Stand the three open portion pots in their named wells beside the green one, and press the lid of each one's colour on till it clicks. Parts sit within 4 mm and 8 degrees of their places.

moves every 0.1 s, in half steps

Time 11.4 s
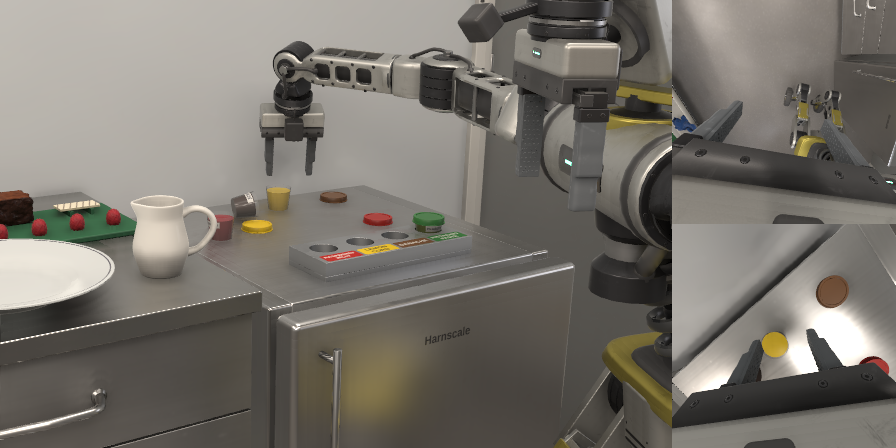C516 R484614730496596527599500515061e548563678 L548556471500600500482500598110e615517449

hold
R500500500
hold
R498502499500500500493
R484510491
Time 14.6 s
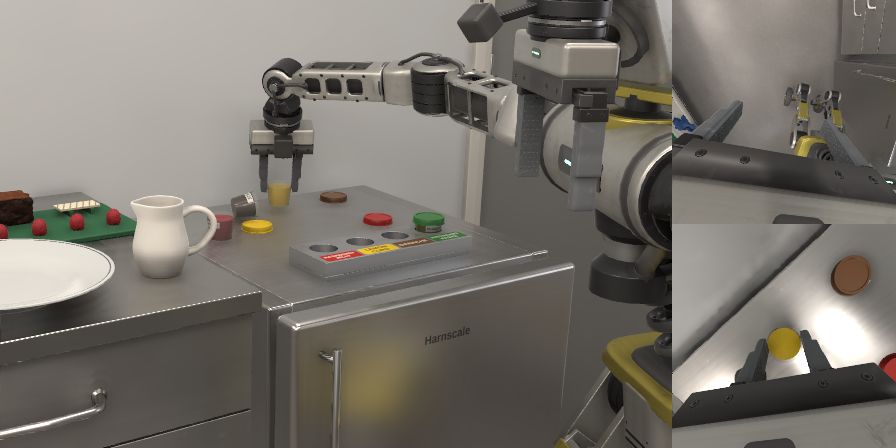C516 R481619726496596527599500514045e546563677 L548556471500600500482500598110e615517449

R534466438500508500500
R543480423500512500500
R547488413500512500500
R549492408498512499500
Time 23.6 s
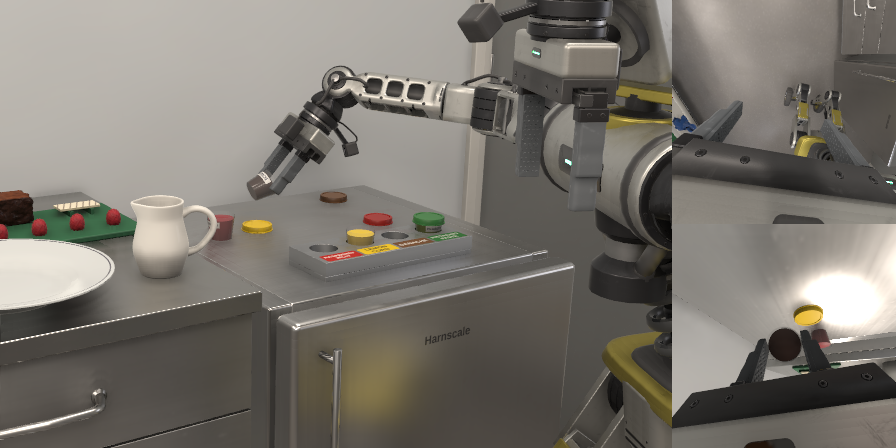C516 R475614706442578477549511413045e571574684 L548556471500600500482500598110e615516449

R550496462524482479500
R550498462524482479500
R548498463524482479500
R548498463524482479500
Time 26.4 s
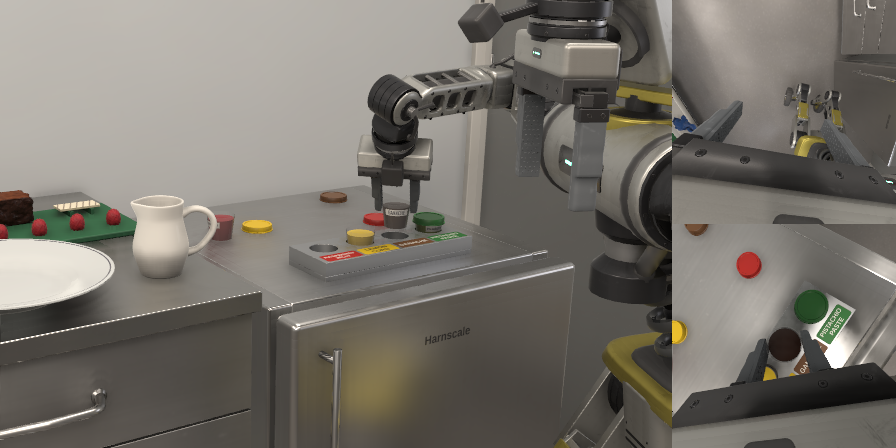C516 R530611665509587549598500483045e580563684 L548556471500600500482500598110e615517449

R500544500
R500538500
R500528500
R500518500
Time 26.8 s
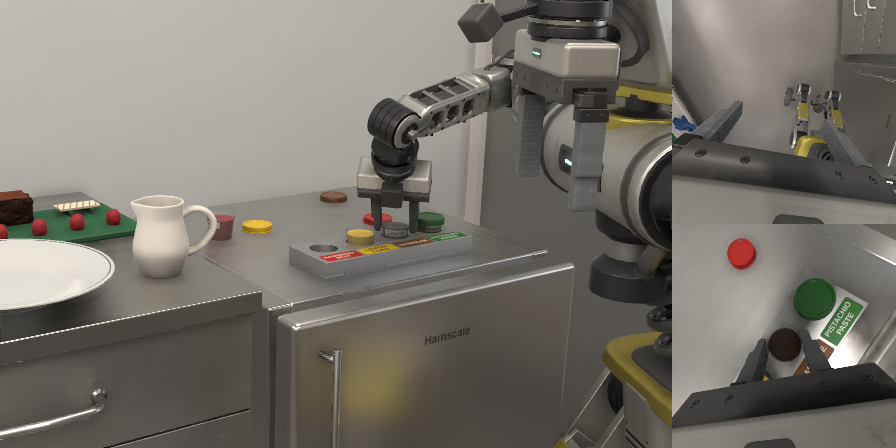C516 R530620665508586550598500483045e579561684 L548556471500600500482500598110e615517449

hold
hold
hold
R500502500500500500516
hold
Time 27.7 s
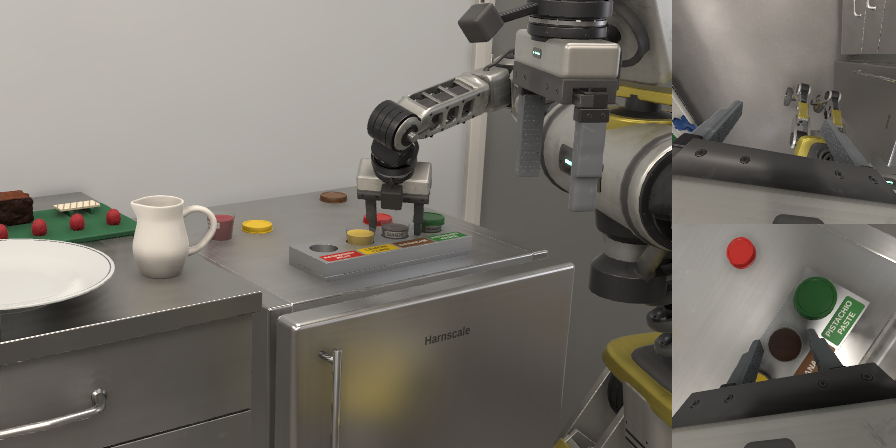C516 R530620665508586550598501483061e579561684 L548556471500600500482500598110e615517449

R480450502496500500500
R447460508487500501500
R418480514481500503500
R406496517481500505500
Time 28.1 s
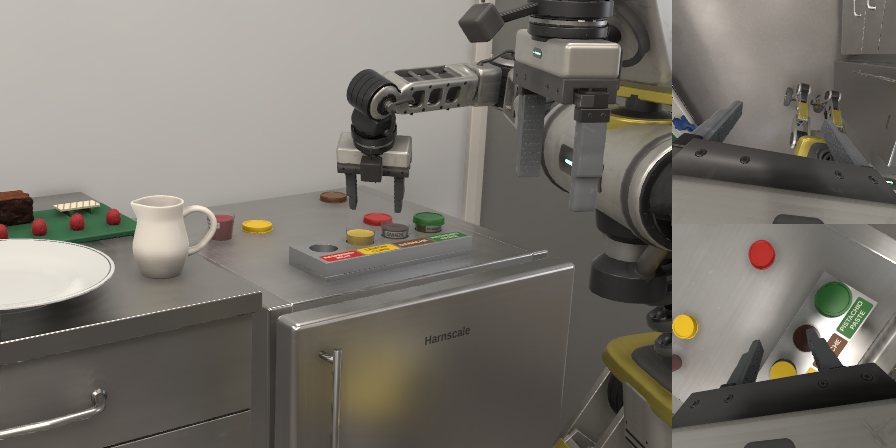C516 R519612666507590542598500483061e574563684 L548556471500600500482500598110e615517449

R404504517481500505500
R404506517481500503500
R402506516481500503500
R402506516481498505500
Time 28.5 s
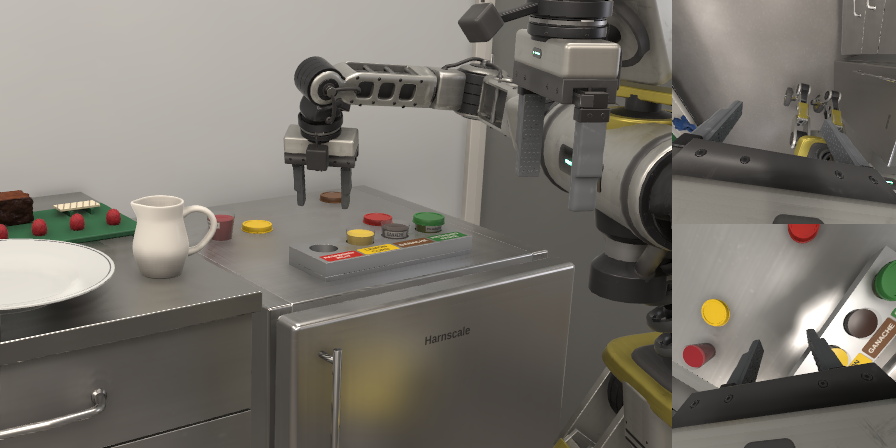C516 R498612670506596528598500482061e561567682 L548556471500600500482500598110e615517449

R404506517481498505500
R404506517481500505500
R402506516481500505500e426510469
R402504516482500506500
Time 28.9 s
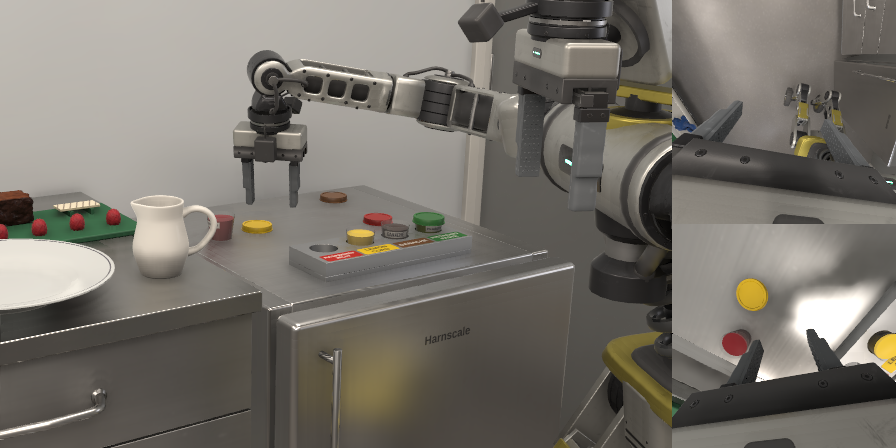C516 R477614674503599512598499483061e546571677 L548556471500600500482500598110e615517449

R407504516483500504500
R418506514486500503500
R440504510490500504500
R470502505
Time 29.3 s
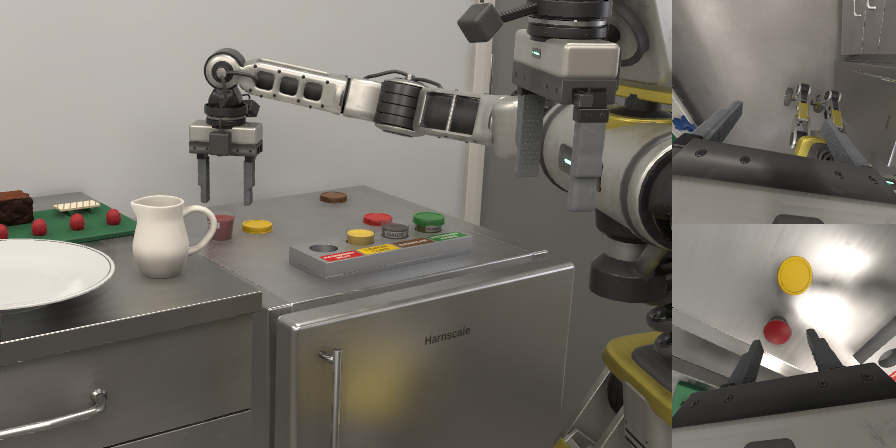C516 R459614676501600500598499482061e530571666 L548556471500600500482500598110e615517449

R492500503
hold
hold
R499524502500500500493
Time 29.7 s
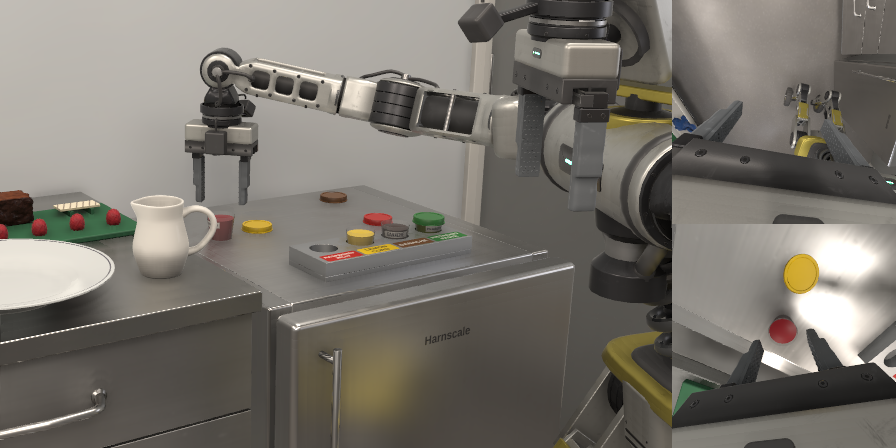C516 R458614676500600500598500483061e529571665 L548556471500600500482500598110e615517449

R498546504
R497544503
R497528501
R500514500
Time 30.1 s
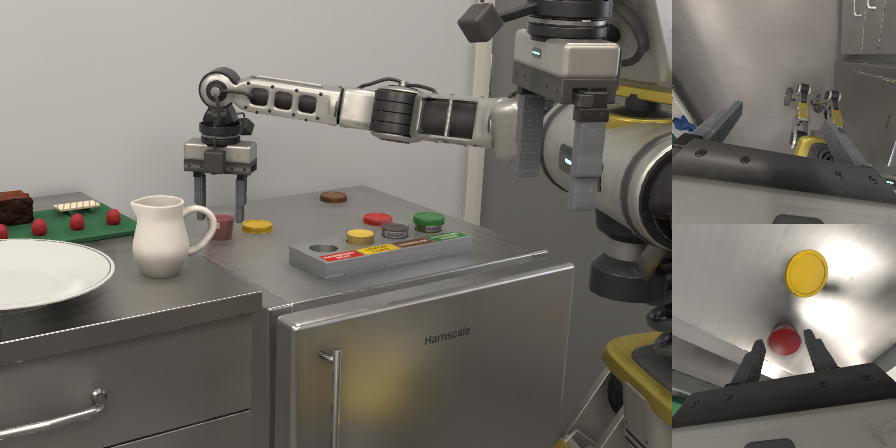C516 R458623677500600500598500482054e529574665 L548556471500600500482500598110e615517449

hold
hold
hold
R500500500500500500497
hold
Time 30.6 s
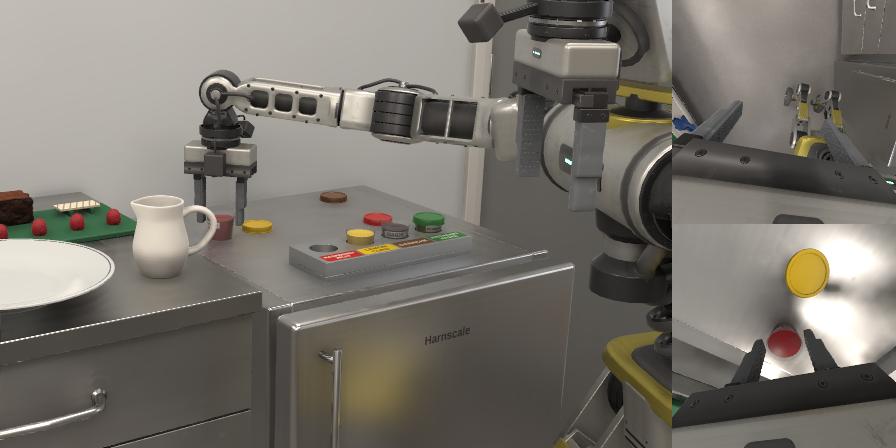C516 R458623677500600500598500483052e529574665 L548556471500600500482500598110e615517449

hold
R500500500500500500497
hold
R501500498500500500497
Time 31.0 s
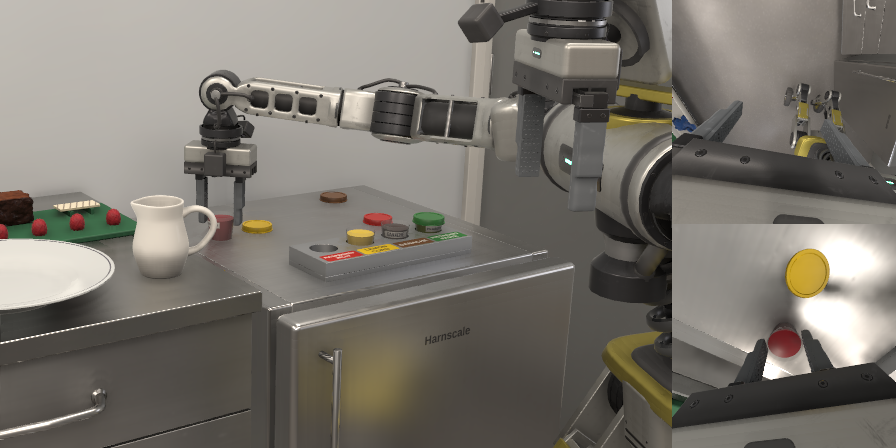C516 R458623677500600500598500483048e529574665 L548556471500600500482500598110e615517449

hold
R500500500500500500497
hold
hold
R509490495
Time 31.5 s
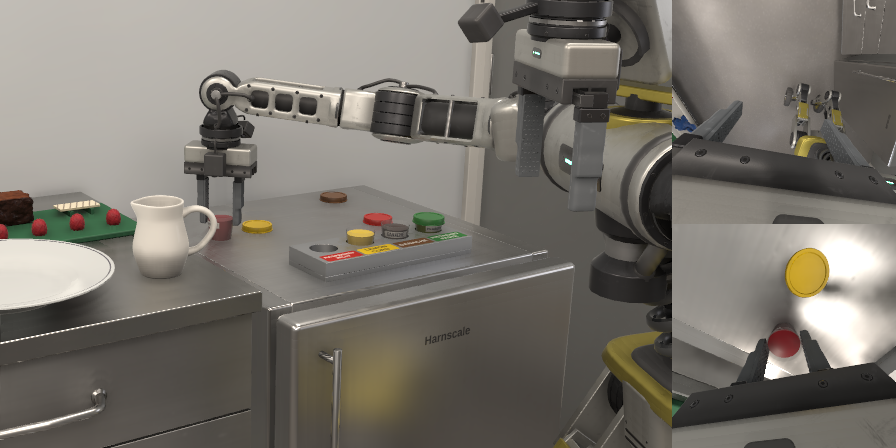C516 R458623677500600500598500483044e529574665 L548556471500600500482500598110e615517449

R521470485
R538460470
R559466453
R573478444
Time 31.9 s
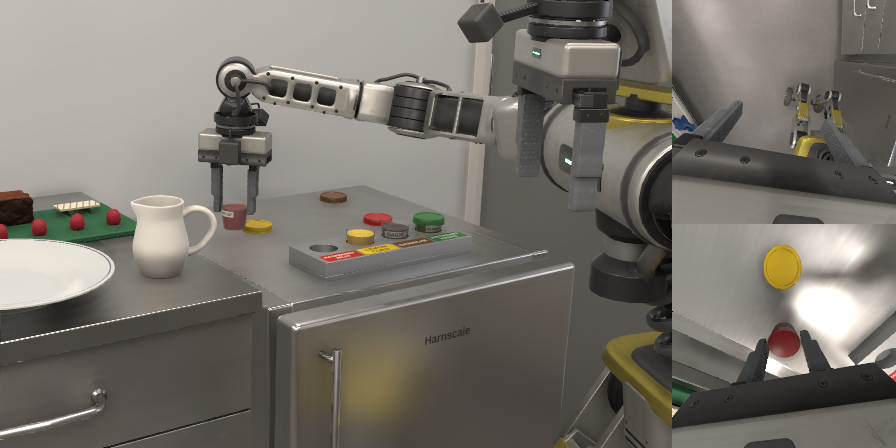C516 R466616670499600500598501483044e538572672 L548556471500600500482500598110e615517449

R577484441
R575484438
R575486438
R577486441
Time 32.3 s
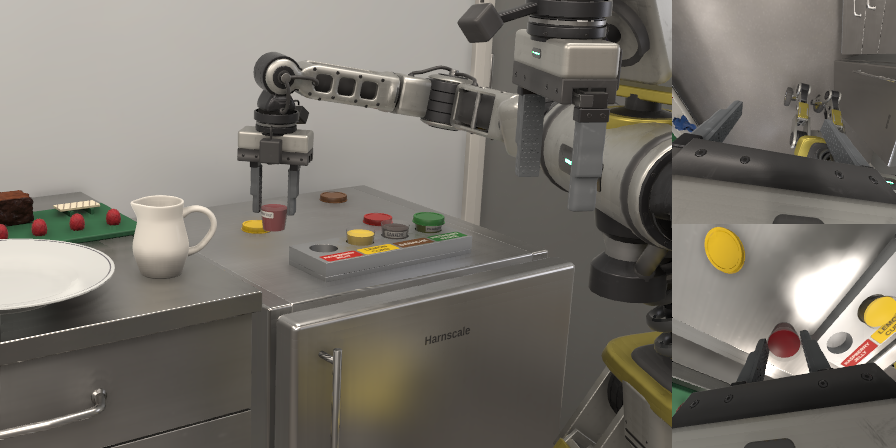C516 R483613657499600501598501483044e551570679 L548556471500600500482500598110e615516449

R577486441
R571486443
R562488450
R542492466
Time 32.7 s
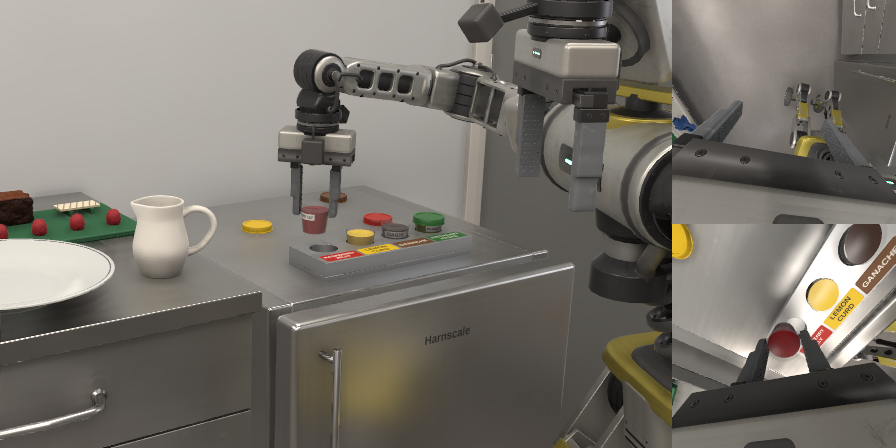C516 R499610645499600501598501483044e560567682 L548556471500600500482500598110e615516449

R519496486
hold
R498500499
hold
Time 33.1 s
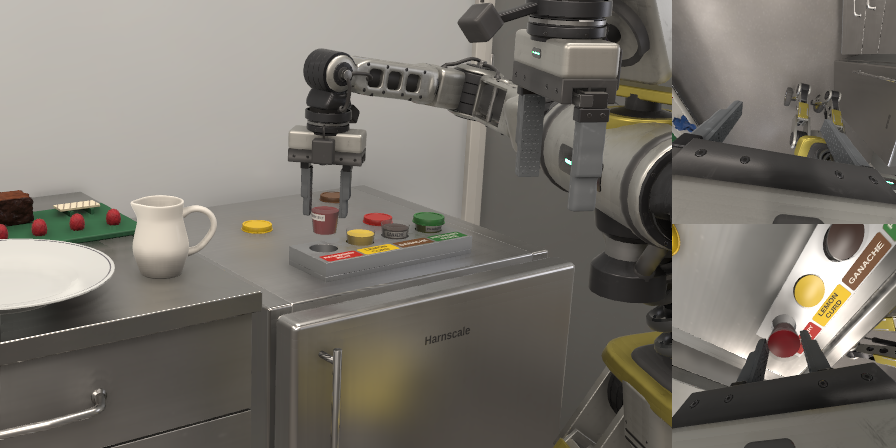C516 R501609643500600500598500483044e561567682 L548556471500600500482500598110e615517449

R500512500
R499532502
R499542502
R500544500
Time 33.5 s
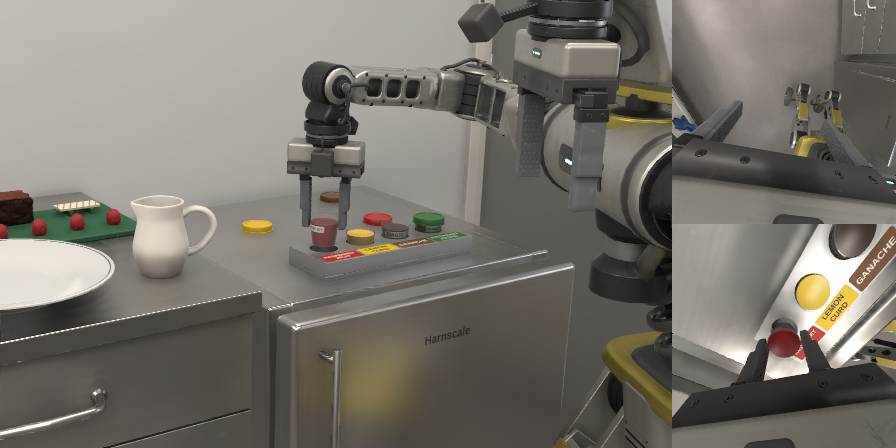C516 R501614643500600500598500483044e561567682 L548556471500600500482500598110e615517449

R500536500
R500524500
R500514500
hold
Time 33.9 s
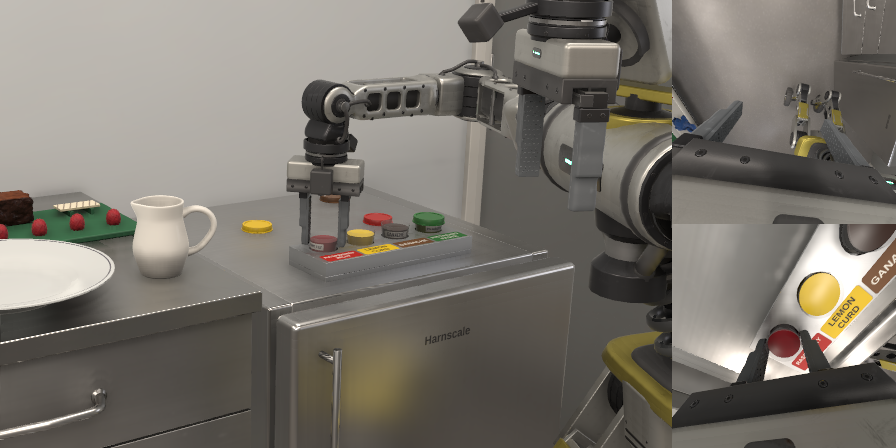C516 R501621643500600500598500483044e561567682 L548556471500600500482500598110e615517449

hold
hold
R500502500500500500516
hold
hold
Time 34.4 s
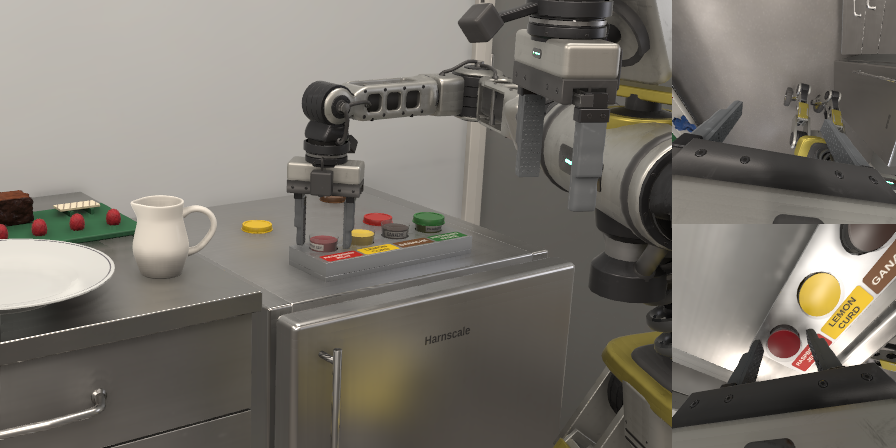C516 R501622643500600500598500483060e561567682 L548556471500600500482500598110e615517449

hold
R498482504
R494454508
R481450529
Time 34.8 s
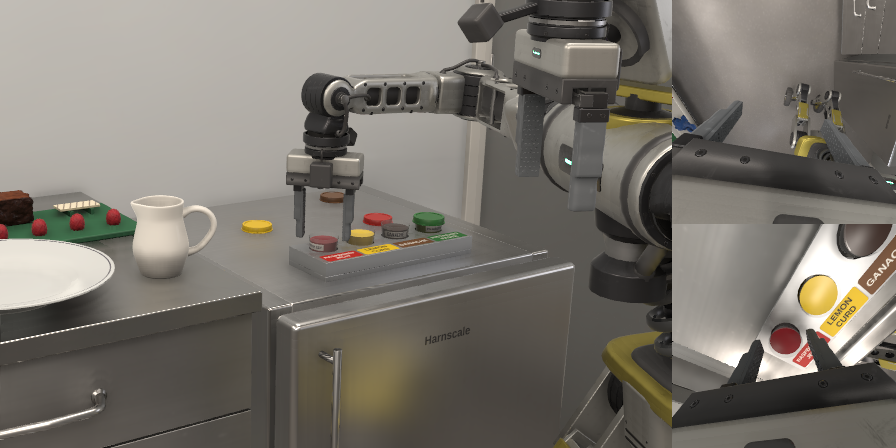C516 R500619644500600500598500483060e561567682 L548556471500600500482500598110e615517449

R464472561
R452496584
R449510591
R447514591
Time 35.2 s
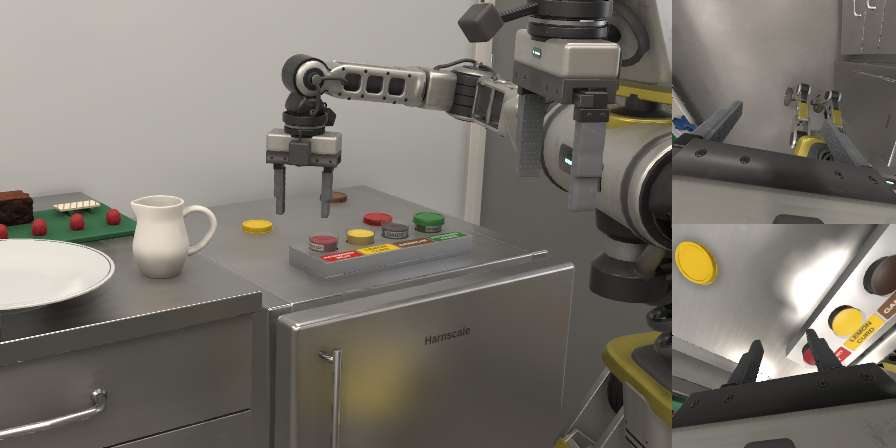C516 R492614658500600500598500482060e559567682 L548556471500600500482500598110e615517449

R447514591
R447514591
R447514591e453512483
R450514585e448508480
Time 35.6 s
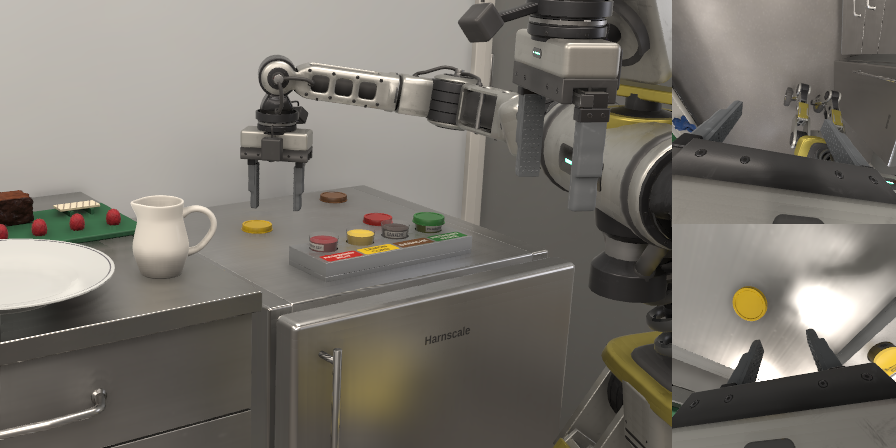C516 R481617678500600499598500482060e551570679 L548556471500600500482500598110e615516449

R454512574
R468508552
R486504522
hold
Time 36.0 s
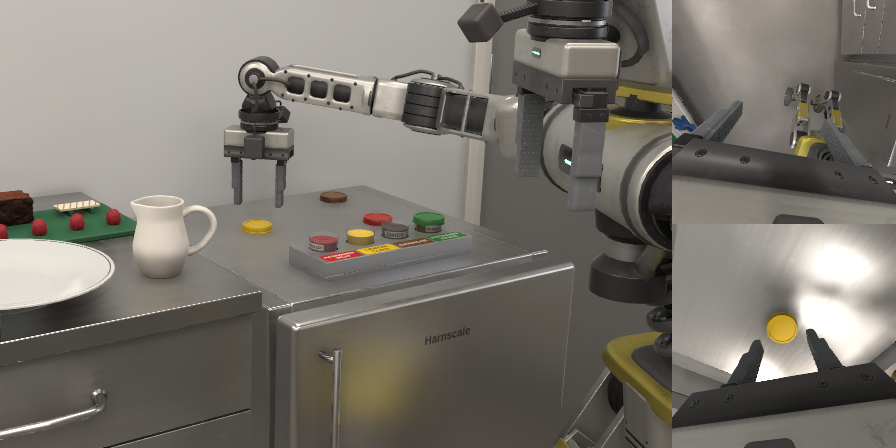C516 R473619692500600499598500483060e542572675 L548556471500600500482500598110e615517449

hold
hold
R497528501
R497554503
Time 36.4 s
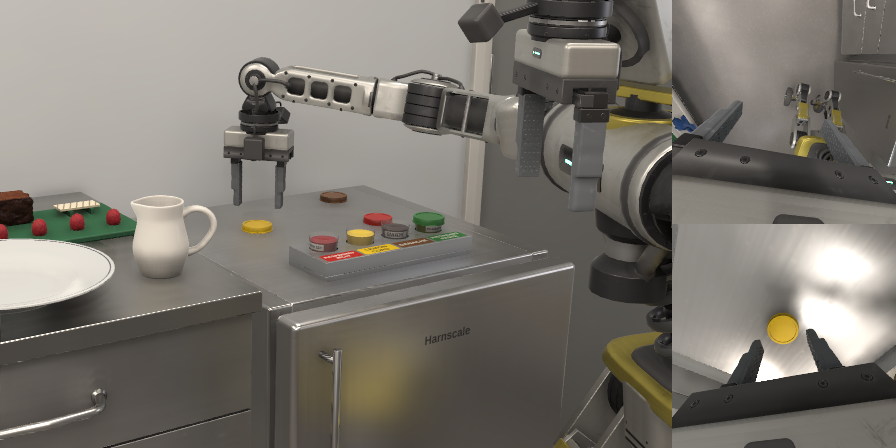C516 R473620692500600500598500483060e542572675 L548556471500600500482500598110e615517449

R497552501
R498534499
R498516499
hold
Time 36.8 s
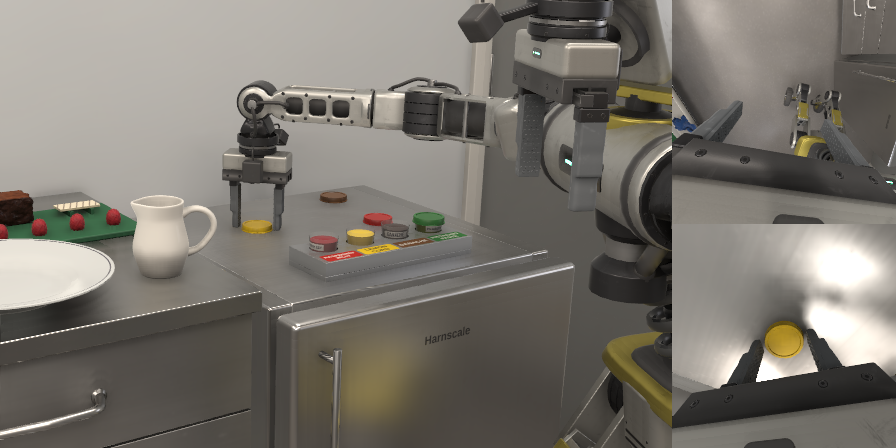C516 R472629692500600500598500483060e542574674 L548556471500600500482500598110e615517449

hold
hold
R500500500500500500497
hold
R500500500500500500497
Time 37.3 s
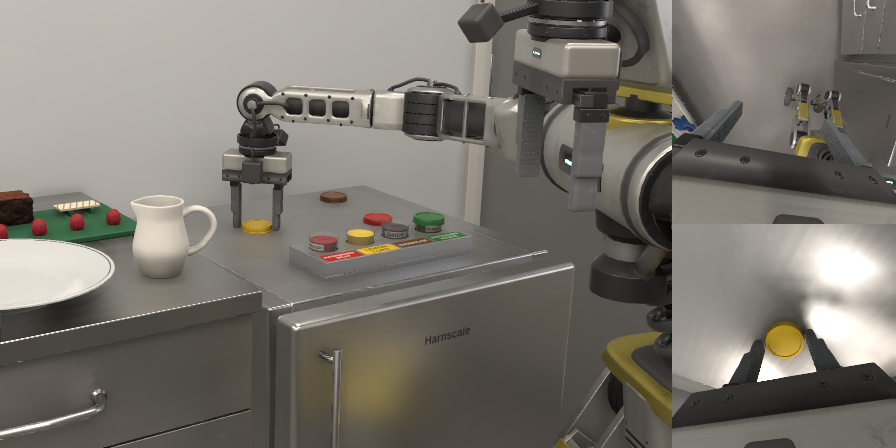C516 R472629692500600500598500483057e542574674 L548556471500600500482500598110e615517449

hold
R500500500500500500497
hold
hold
hold
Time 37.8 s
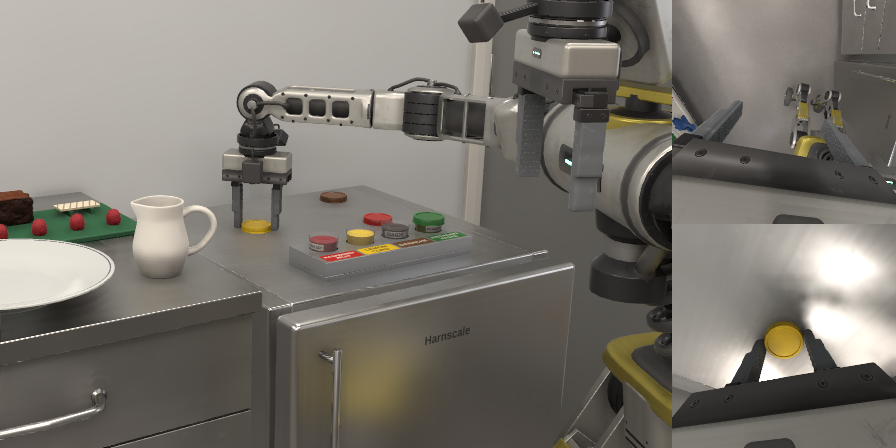C516 R472629692500600500598500483053e542574674 L548556471500600500482500598110e615517449

R509488495
R521466485498500499500
R540454471496500500500
R560458455493500501500
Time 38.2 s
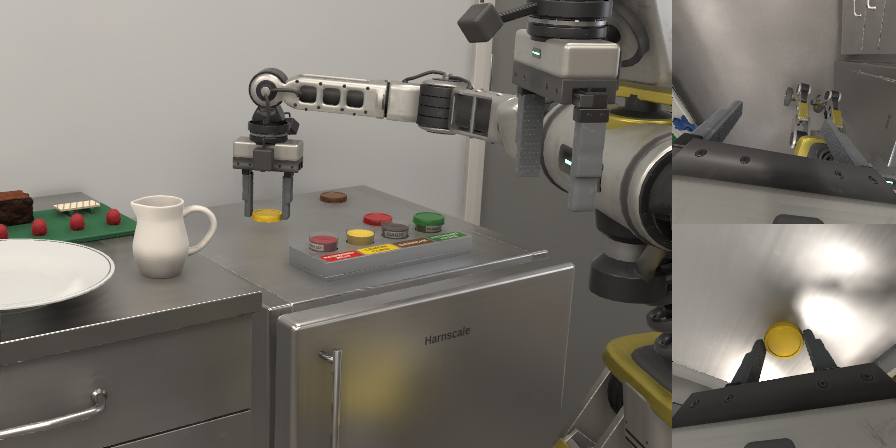C516 R477623689500600499598500483053e548572678 L548556471500600500482500598110e615517449

R574468446491500501500
R578472442491500501500
R578474442488500502500
R578474442488500502500
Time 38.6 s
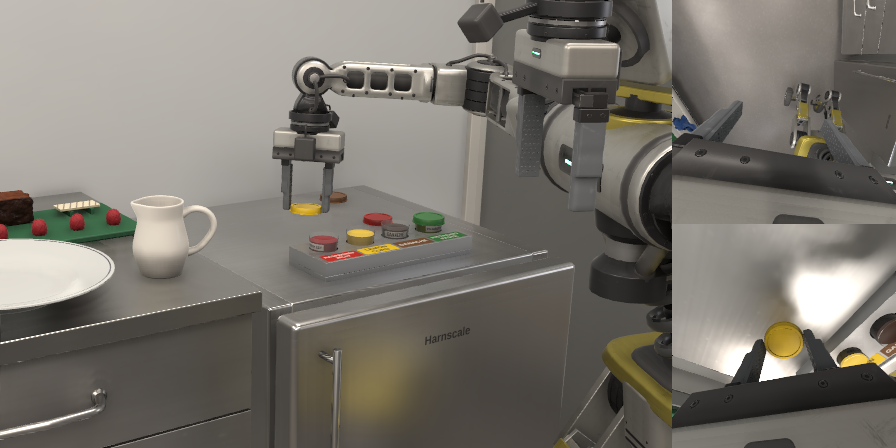C516 R495616675498600492598501483053e566565683 L548556471500600500482500598110e615517449

R580476442489500500500
R581480440489500500500
R573488444491500501500e568484498
R563498453491500501500
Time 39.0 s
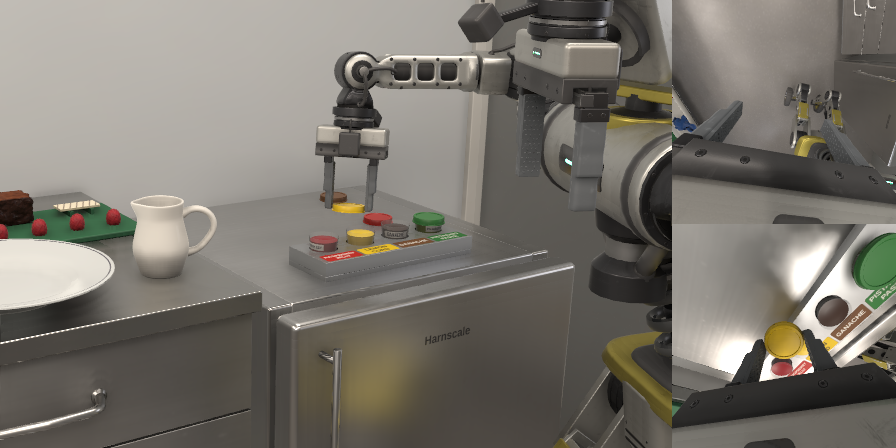C516 R510612664497599486598500483053e583559684 L548556471500600500482500598110e615516449

R544504466
R521502485
R503500497498500499500
hold
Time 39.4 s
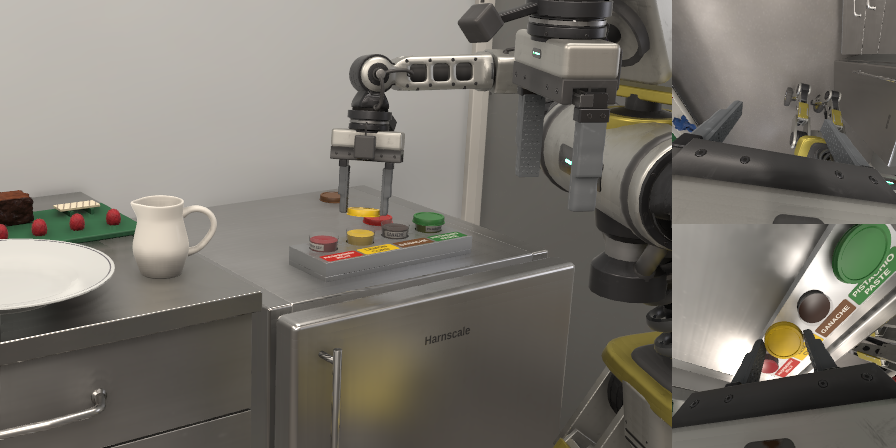C516 R516613660497599483598500483053e589558683 L548556471500600500482500598110e615517449

hold
R498508484
R495516470
R494518472
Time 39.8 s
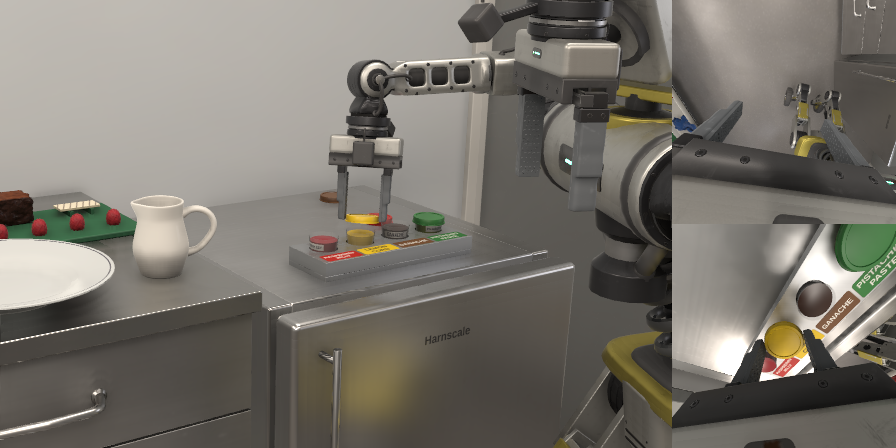C516 R516615656497599483599500483053e587558683 L548556471500600500482500598110e615517449

R495512481
R497506486
R499504491502500501500
R499504497512500498500
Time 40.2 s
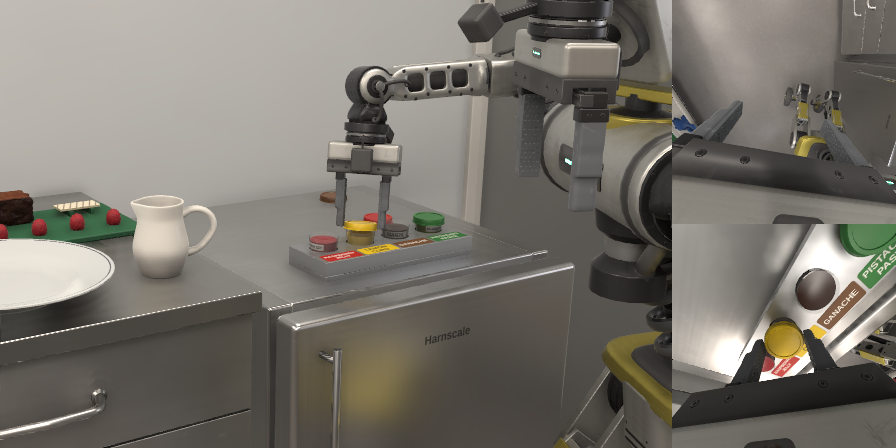C516 R515617653497599485598500483053e585559684 L548556471500600500482500598110e615517449

R500506500520500498500
R500508500521500496500
R500508500519500497500
R500506500512500498500
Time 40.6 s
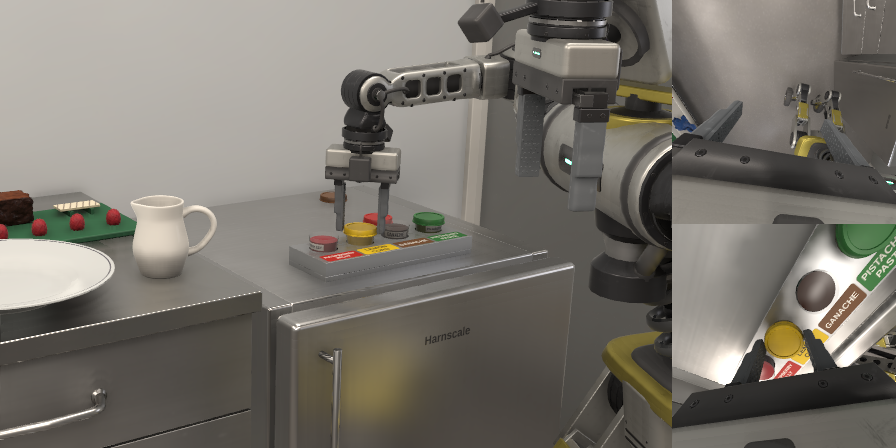C516 R515618653500600499598500483053e581559684 L548556471500600500482500598110e615517449

hold
hold
R500500500500500500508
hold
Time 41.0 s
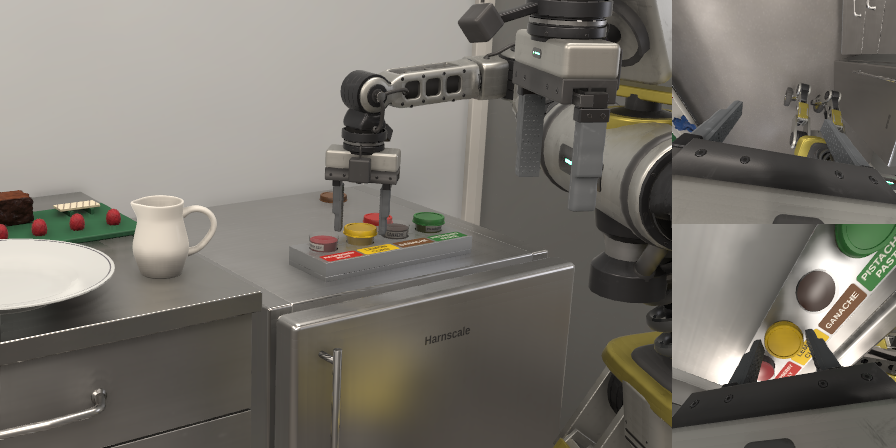C516 R515618653500600500598500483058e580559684 L548556471500600500482500598110e615517449

hold
hold
R500498500
R500486500
R500476500
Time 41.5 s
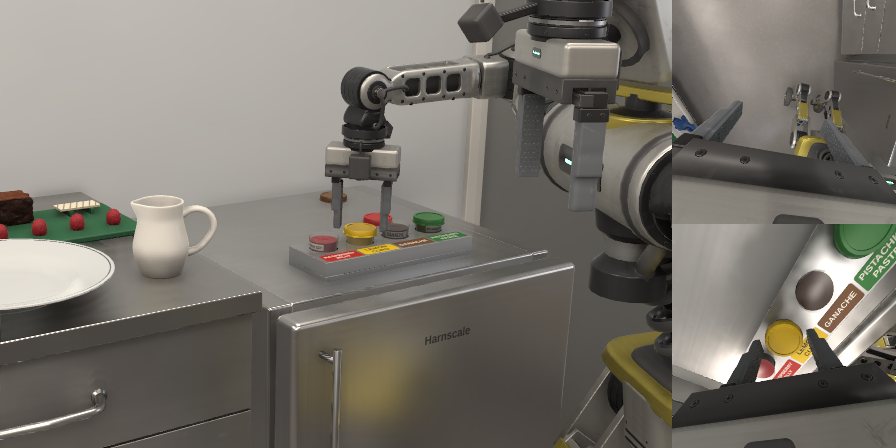C516 R515616653500600500598500483061e580559684 L548556471500600500482500598110e615517449

R500482500
hold
hold
hold
R500500500500500500465
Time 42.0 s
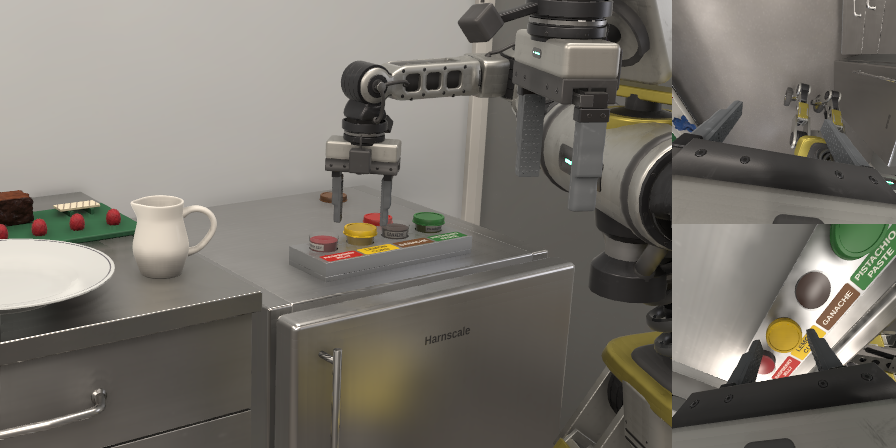C516 R515615653500600500598500483061e580559684 L548556471500600500482500598110e615517449

hold
hold
hold
R500504500
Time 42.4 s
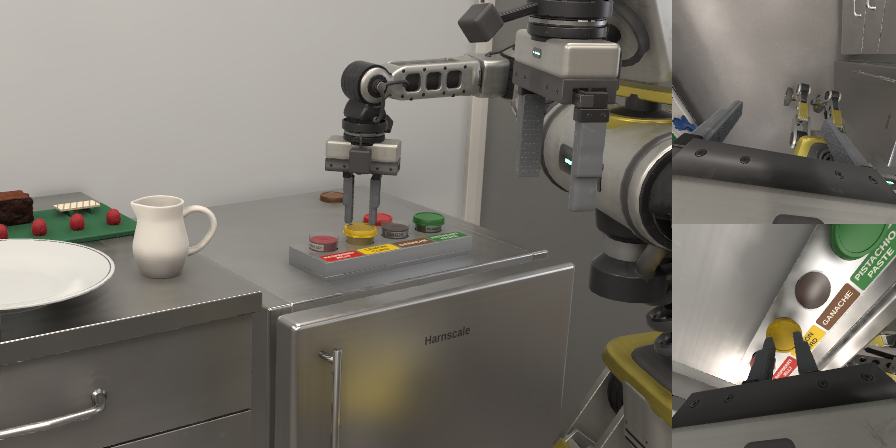C516 R515615653500600500598500483026e580559684 L548556471500600500482500598110e615517449

R500512500
R500520500
R500522500
R500522500
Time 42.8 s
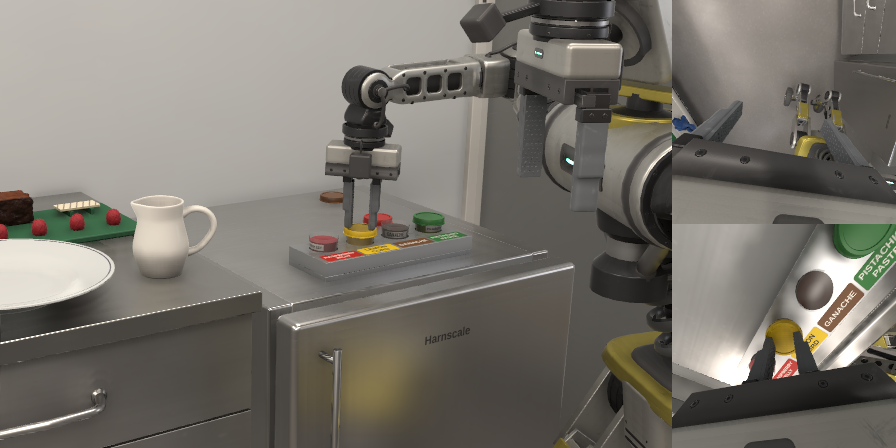C516 R515617653499600501598501483026e580559684 L549556471500600500482500598110e615516449

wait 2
R500520500
hold
R500504504
R502476512
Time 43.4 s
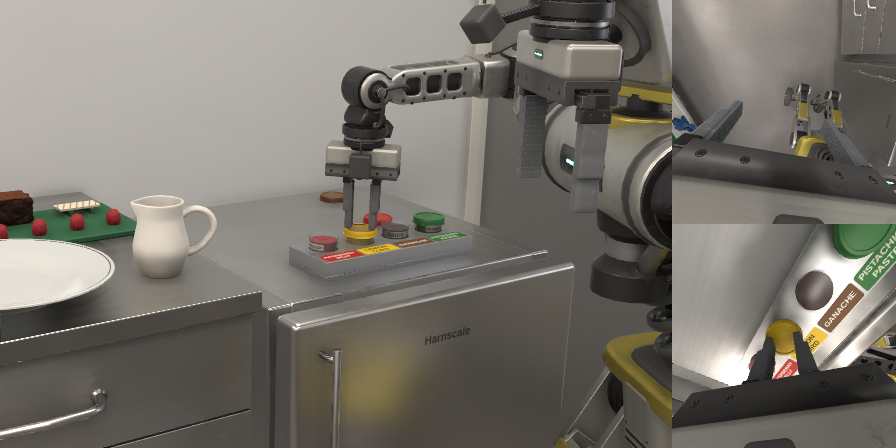C516 R515617653500600500599500483026e580559684 L548556471500600500482500598110e615517449

R506462537e522498498
R513474573e540496497
R518498596
R519512605
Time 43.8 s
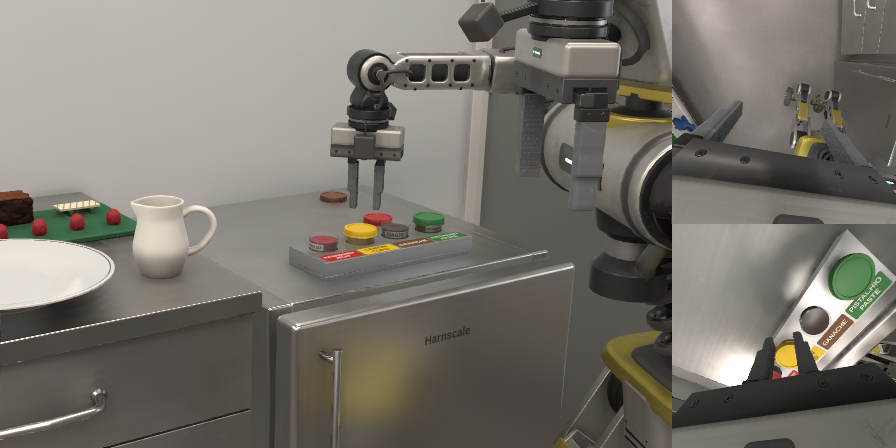C516 R518612667500600500598500483026e588558683 L548556471500600500482500598110e615516449

R519516605
R518516603500500500500
R518518603
R518518603e504504500
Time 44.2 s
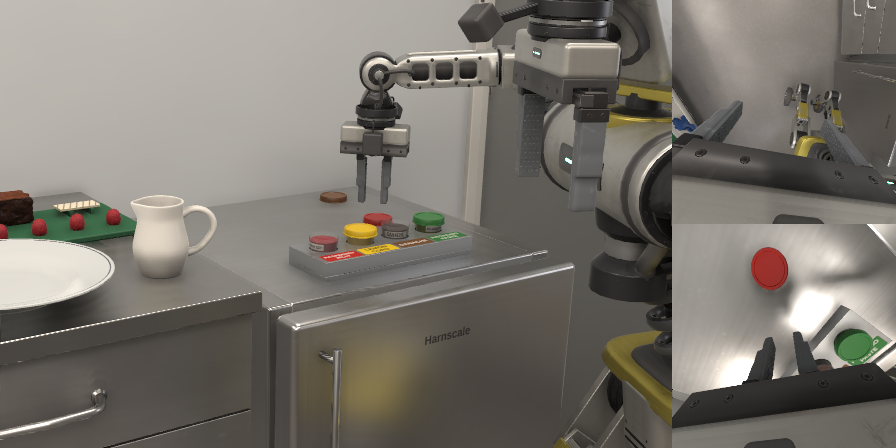C516 R521615688500600500598500483026e593556682 L548556471500600500482500598110e615516449

R518516596e497506501
R515514584e490506502
R510510558e490504502
R505504526e495504502
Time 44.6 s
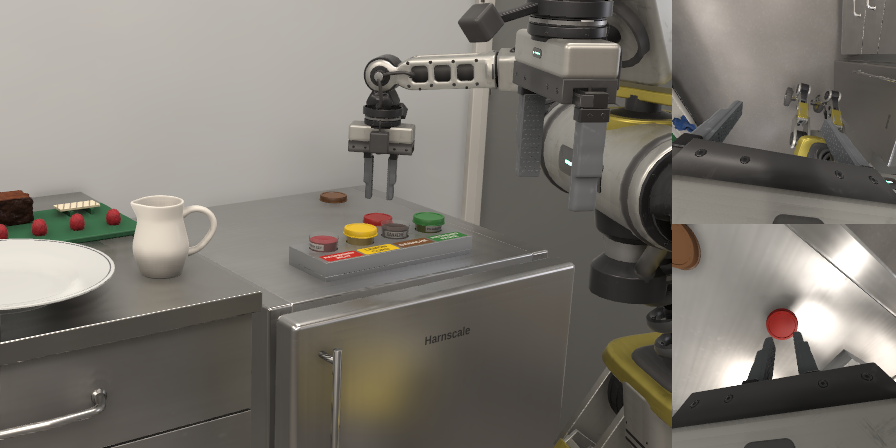C516 R525619709500600499598500483026e592557682 L548556471500600500482500598110e615517449

hold
hold
hold
hold
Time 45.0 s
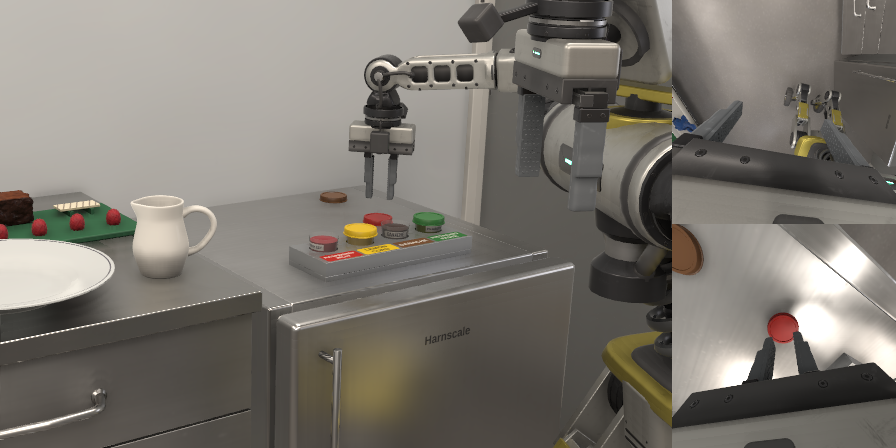C516 R525619709500600500599500483026e592557682 L548556471500600500482500598110e615517449

R497528501500500500535
R497554501
R498552499
R498534499
